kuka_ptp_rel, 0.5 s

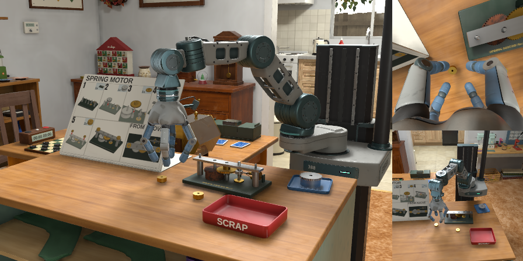R joints 22 7 36 64 0 79 -54, 630 -288 77, 1 0 -100, 90 43 0, 57, tips 0 -38 158, 38 0 158, 0 38 158, -38 0 158. Torso joints 511. Base. Camera 1602 385 423, -84 -50 -23, -51 86 -1

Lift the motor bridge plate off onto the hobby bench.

PTP_REL {A1 -13.87, A2 9.16, A3 -19.33, A4 20.75, A5 0.45, A6 -1.58, A7 54.20}
GRIP(56.1)
